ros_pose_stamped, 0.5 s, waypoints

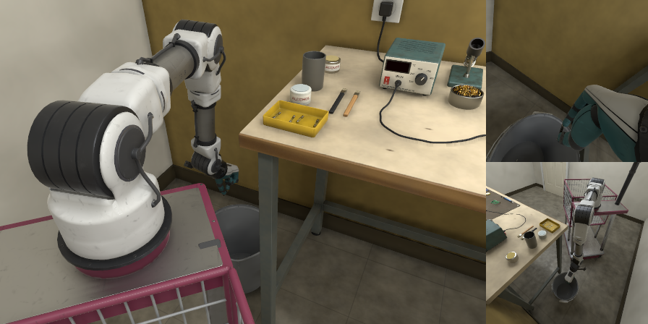R 804 -391 453, 1 -1 -100, 71 -70 1, 6, tips 15 30 124, 16 58 126, 6 44 67, -10 41 59. Camera -194 -189 1320, 78 -21 -60, -29 -96 -4
pose: {position: {x: 0.8042, y: -0.3908, z: 0.4530}, orientation: {x: 0.922, y: 0.386, z: 0.002, w: 0.007}}
gripper: {position: 0.0059}
thumb: {thumb_x: 0.0147, thumb_y: 0.0302, thumb_z: 0.1245}
index: {index_x: 0.0157, index_y: 0.0581, index_z: 0.1259}
middle: {middle_x: 0.0064, middle_y: 0.0442, middle_z: 0.0671}
ring: {ring_x: -0.0100, ring_y: 0.0413, ring_z: 0.0593}

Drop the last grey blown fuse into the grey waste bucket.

pose: {position: {x: 0.8045, y: -0.3901, z: 0.4491}, orientation: {x: 0.924, y: 0.383, z: 0.001, w: 0.005}}
gripper: {position: 0.0000}
thumb: {thumb_x: 0.0157, thumb_y: 0.0342, thumb_z: 0.1235}
index: {index_x: 0.0167, index_y: 0.0561, index_z: 0.1249}
middle: {middle_x: 0.0064, middle_y: 0.0442, middle_z: 0.0681}
ring: {ring_x: -0.0100, ring_y: 0.0413, ring_z: 0.0602}
